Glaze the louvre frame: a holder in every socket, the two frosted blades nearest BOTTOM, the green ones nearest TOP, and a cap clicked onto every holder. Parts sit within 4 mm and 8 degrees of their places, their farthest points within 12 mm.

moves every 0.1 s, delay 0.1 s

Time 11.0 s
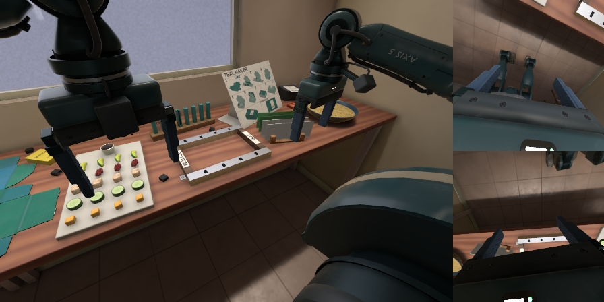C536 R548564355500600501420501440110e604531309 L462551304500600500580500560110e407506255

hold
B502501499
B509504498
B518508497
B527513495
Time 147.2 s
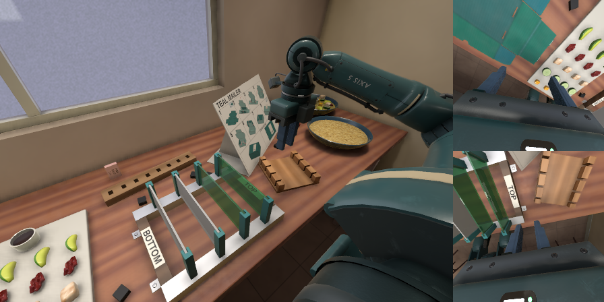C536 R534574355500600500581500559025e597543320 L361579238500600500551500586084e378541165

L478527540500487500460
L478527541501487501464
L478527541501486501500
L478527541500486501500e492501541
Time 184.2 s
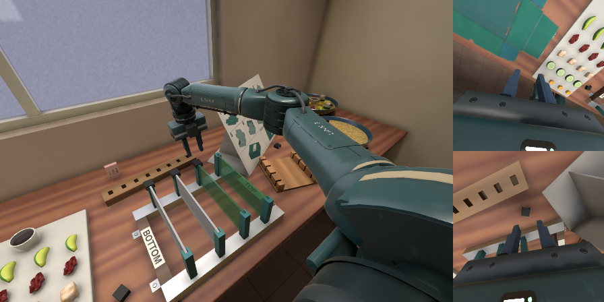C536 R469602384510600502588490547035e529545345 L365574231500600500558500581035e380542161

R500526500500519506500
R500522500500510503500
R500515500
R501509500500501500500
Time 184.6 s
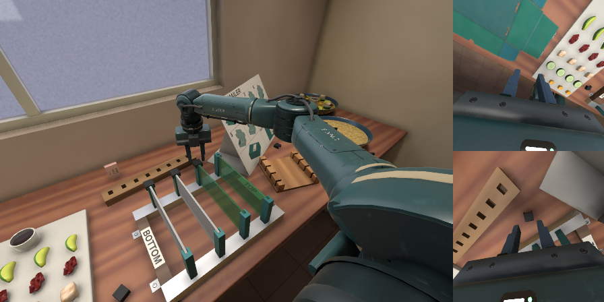C536 R469612384500600500599500517035e534551345 L365574231500600500558500581035e380542161

R500505500
hold
hold
hold
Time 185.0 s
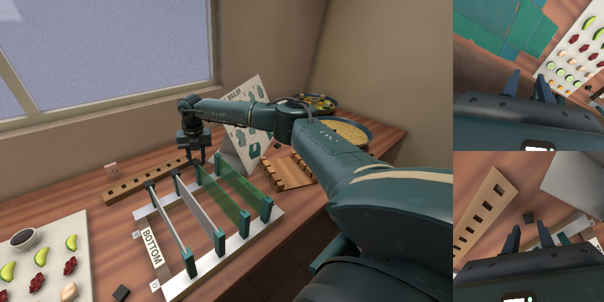C536 R469614384500600501599500517035e534552345 L365574231500600500558500581035e380542161

R500505501
R501512501
R501520500500501500500
R500523500
R500520500
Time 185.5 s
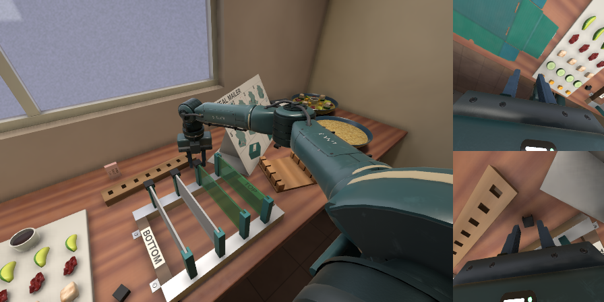C536 R469618384500600500599500516035e534554345 L365574231500600500558500581035e380542161

R500514500
R500507501
hold
hold
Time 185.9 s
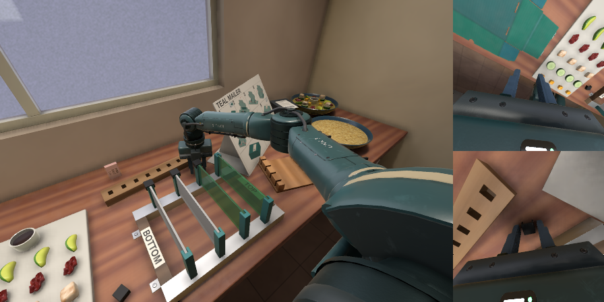C536 R469625384500600500599500516035e533557345 L365574231500600500558500581035e380542161

R500500500500500500465
hold
hold
hold
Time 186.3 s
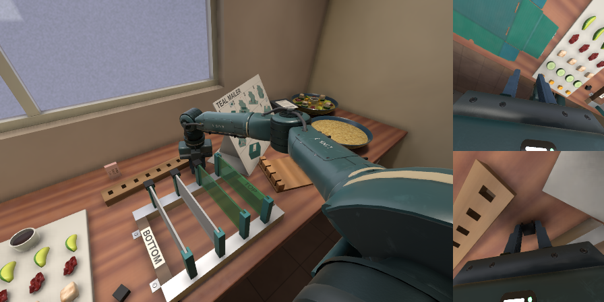C536 R469625384500600500599500516023e533557345 L365574231500600500558500581035e380542161

hold
hold
R500490500
R500479499
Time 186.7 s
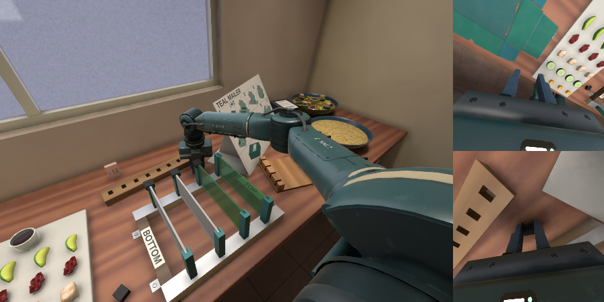C536 R469625384500600500599500516023e533557345 L365574231500600500558500581035e380542161

R500465498
R500454497
R501448492499498500500
R503447486499497500500
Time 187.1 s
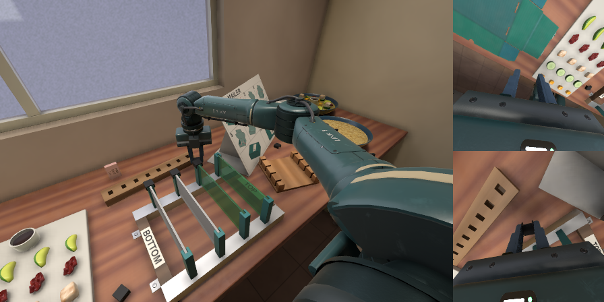C536 R469608383499600501599500516023e535551345 L365574231500600500558500581035e380542161

R504451477500496500500
R506458468500495500500
R507470458499493500500
R509483451499492499500
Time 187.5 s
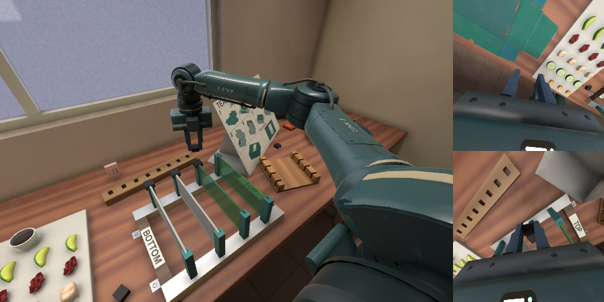C536 R471589372499600501597501523023e542543346 L365574231500600500558500581035e380542161

R511493446499491499500
R512497445499490500500e519498498
R514499445499490500500e518497497 Le500500499
R515500445499491500500
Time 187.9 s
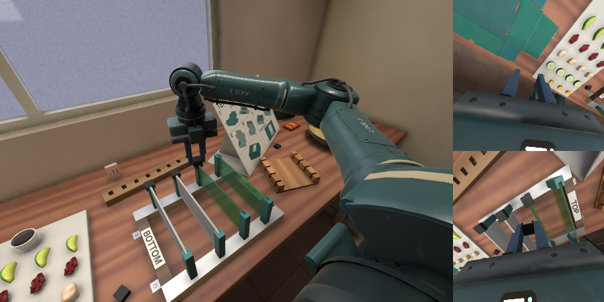C536 R476586350499600501593501536023e550542345 L365575231500600500558500581035e380542161

R517501446499491500500
R518499447499491500500
R520500447499491500500
R520500448499491499500
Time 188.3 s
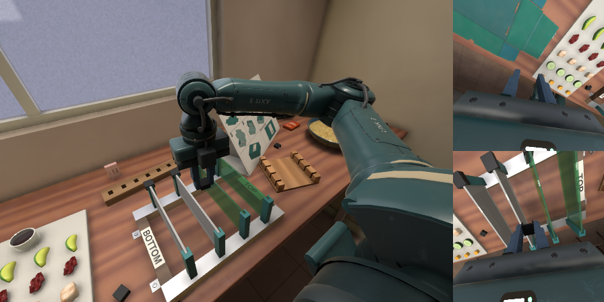C536 R483584327498600501588501548023e557540344 L365574231500600500558500581035e380542161

R519501452499491499500
R517503458499492500500e499496499
R511507472499495500500
R505510485
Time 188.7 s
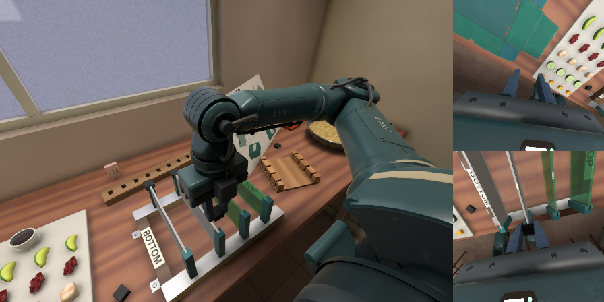C536 R491585308498600501581500558023e558539343 L365574231500600500558500581035e380542161

R501509494499499500500
R500506498
hold
hold
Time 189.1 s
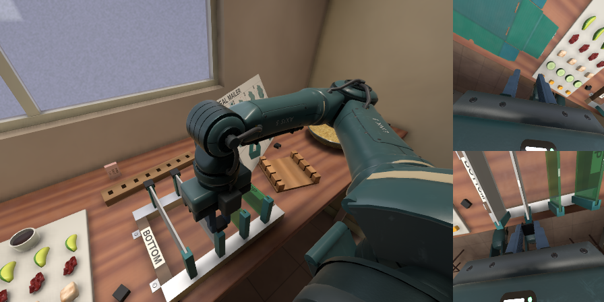C536 R492588306499600500581501559023e558541344 L365574231500600500558500581035e380542161

hold
R500509500
R500518500
R500521500
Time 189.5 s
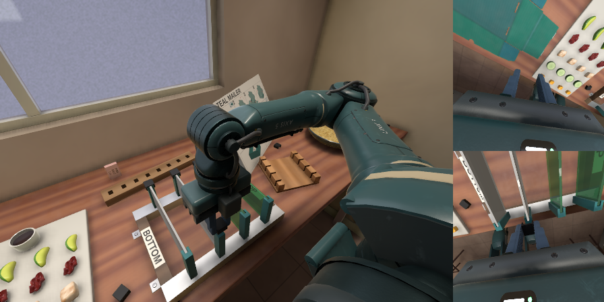C536 R492592306499600500581501559023e558543344 L365574231500600500558500581035e380542161

R500519501
R500517501
R500516500
R500514500
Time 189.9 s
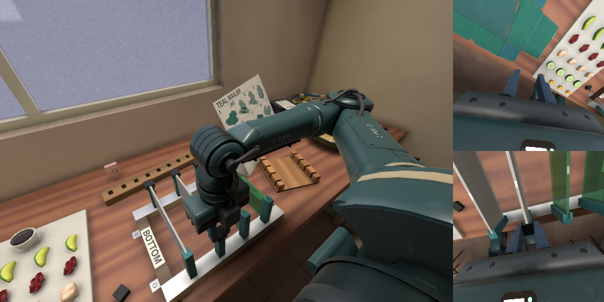C536 R492597306498600501581501559023e558546344 L365574231500600500558500581035e380542162

R500515500
R500516500
R500514500
R500508500
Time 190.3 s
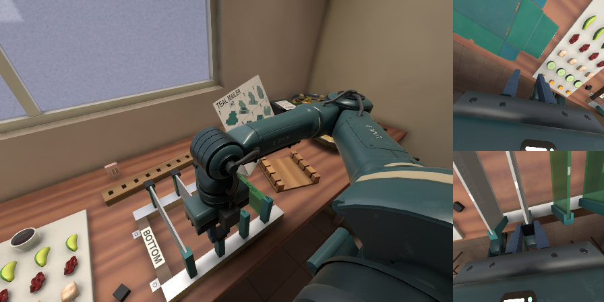C536 R492598307498600501581501559023e558546344 L365574231500600500558500581035e380542162

R500502501
R500500500
hold
R500500500
hold
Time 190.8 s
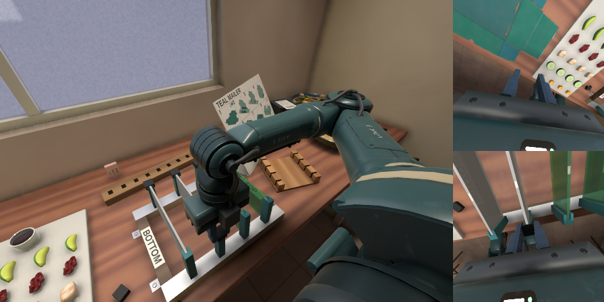C536 R492598306498600501581501559023e558546343 L365573231500600500558500581035e380542161

hold
R500499500
R500498500
hold
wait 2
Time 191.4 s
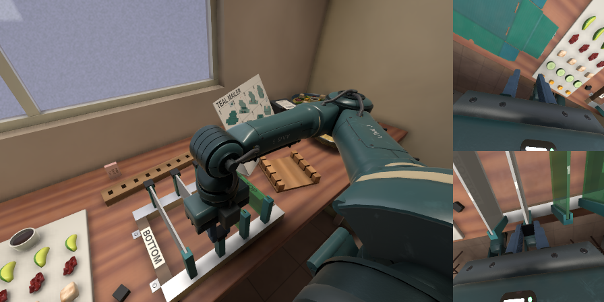C536 R492597306498600500581501559023e558546343 L365574231500600500558500581035e380542161

R500499500
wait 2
R500501500500500500512
R500503500
hold
R500500500
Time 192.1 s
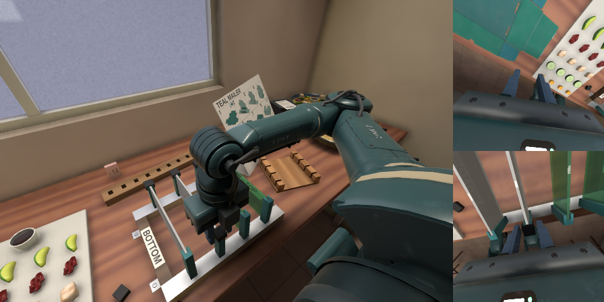C536 R492598306498600500581501559035e558546343 L365574231500600500558500581035e380542161

hold
R500497500
R500490500
R498482499500499500500
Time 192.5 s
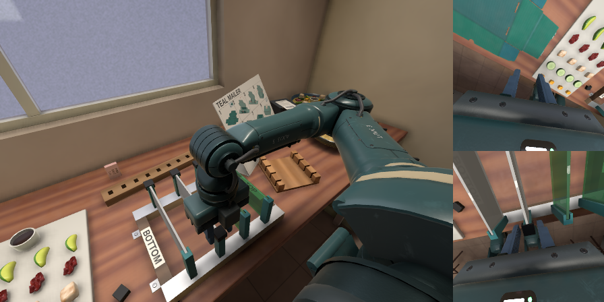C536 R492597306498600500581501559035e558546343 L365574231500600500558500581035e380542161

R491478496500497500500
R481480493500495500500e474485505
R467490488500492500500
R456502485500489500500
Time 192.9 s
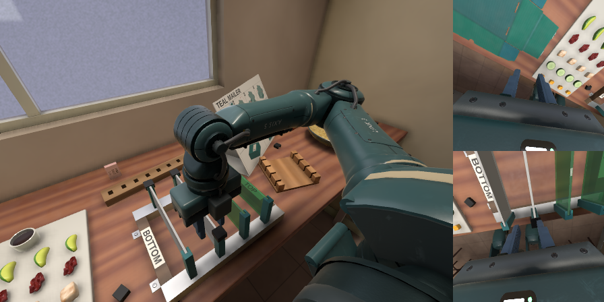C536 R486589304498600500577501563035e552541345 L365574231500600500558500581035e380542161

R451511483500488500500
R451515483500488500500
R451518482500488500500
R451520482500487500500
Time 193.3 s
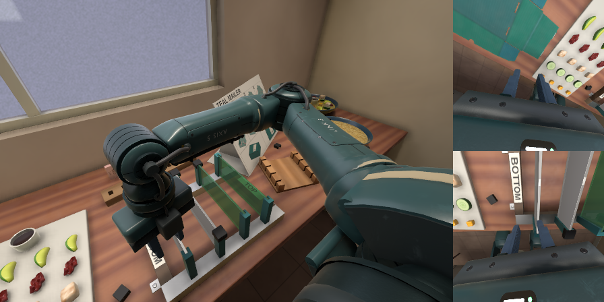C536 R463594296499600500563501577035e522543344 L365574231500600500558500581035e380542161

R452522483500487501500
R454525485500488501500
R461528487500490501500
R470529490500493501500
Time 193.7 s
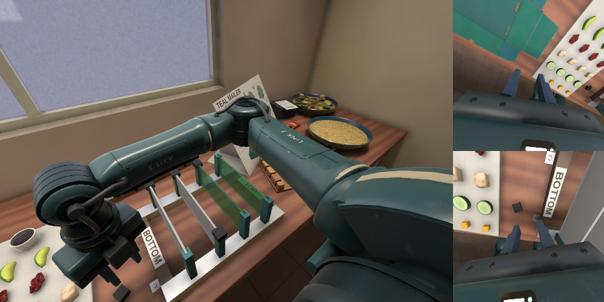C536 R444604289499600500549501587035e503549337 L365574231500600500558500581035e380542161

R483525495500496501500
R493518499
R499511500
R500506500
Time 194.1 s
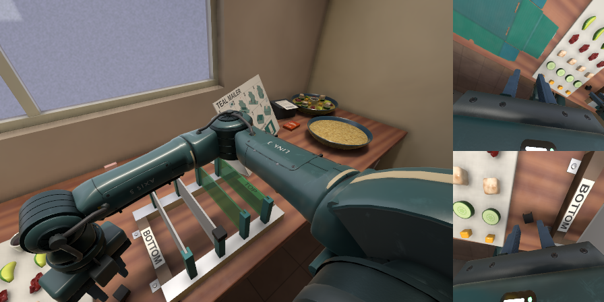C536 R439612287499600500546501589035e500553335 L365574231500600500558500581035e380542161

R500503500
hold
hold
R500506500
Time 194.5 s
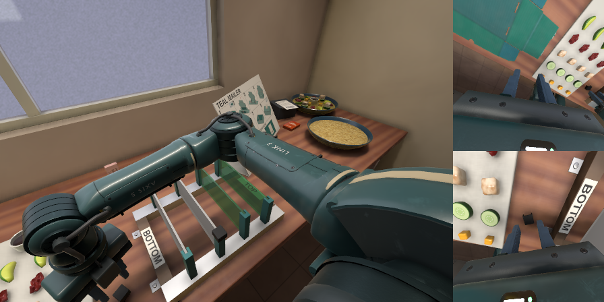C536 R439613287498600500546501589035e500554334 L365574231500600500558500581035e380542161

R500513500
R500519500
R500522500
R500520500
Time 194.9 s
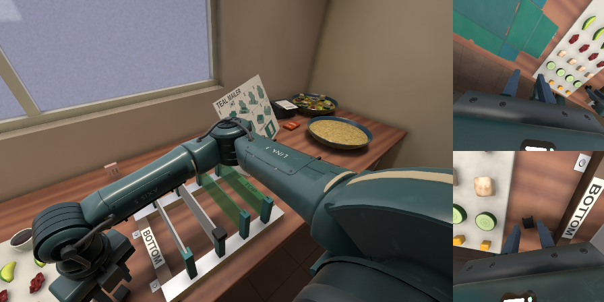C536 R439620287498600499546501589035e500557334 L365574231500600500558500581035e380542161

R500515500
R500507500
hold
R500500500
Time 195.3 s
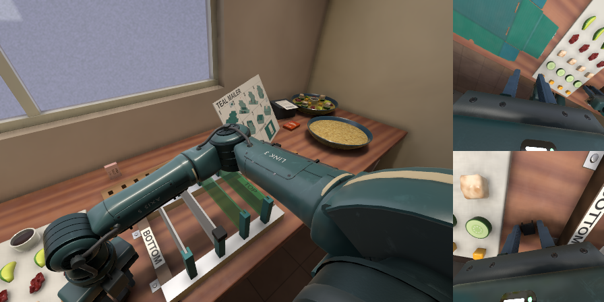C536 R439624287498600499546501589035e500559333 L365574231500600500558500581035e380542161

R500500500500500500465
hold
R500500500
hold
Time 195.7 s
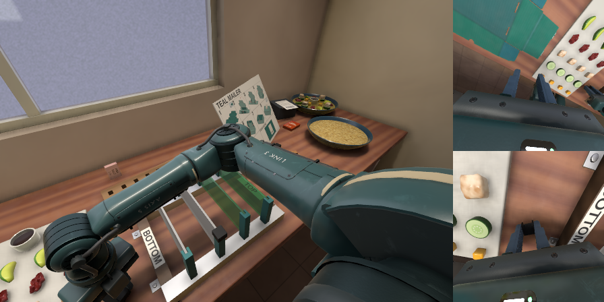C536 R439624287498600499546501589023e500559333 L365574231500600500558500581035e380542161

hold
hold
R500491500
R501481500e500487503
R506469501500502500500
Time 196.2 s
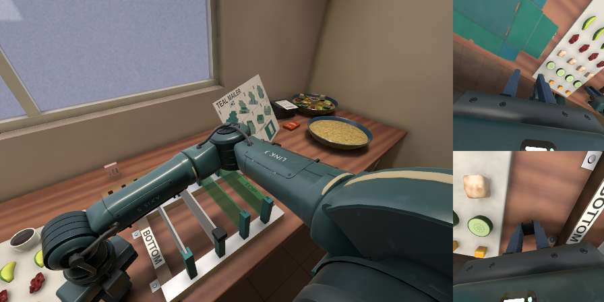C536 R439620287498600499546501589023e500557334 L365574231500600500558500581035e380542161

R514460502500505500500
R524458505500509500500
R533461507500511499500
R539465508500513499500
